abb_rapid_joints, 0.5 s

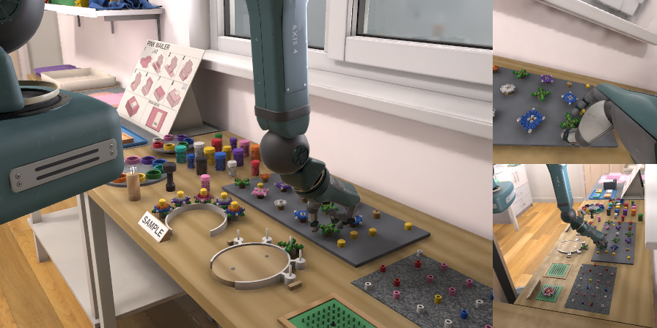R joints 17 64 111 -38 35, 580 -121 781, 27 28 -92, 72 -69 0, 20, tips 15 22 125, 15 71 126, 6 44 75. Torso joints 717. Camera -199 -489 1207, 77 55 -34, 58 -82 -1
MoveAbsJ [16.5,63.6,111.4,-37.6,35.2], vmax, fine, tool0;
g_MoveTo 20.1;
Set_thumb [14.6,22.3,124.7];
Set_index [15.3,71.4,125.5];
Set_middle [6.3,43.5,74.6];
Set_torso [717.1];

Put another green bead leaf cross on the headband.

MoveAbsJ [16.6,64.0,111.2,-37.9,35.0], vmax, fine, tool0;
g_MoveTo 14.5;
Set_thumb [15.6,27.3,123.7];
Set_index [15.3,68.4,124.5];
Set_middle [6.3,43.5,72.6];
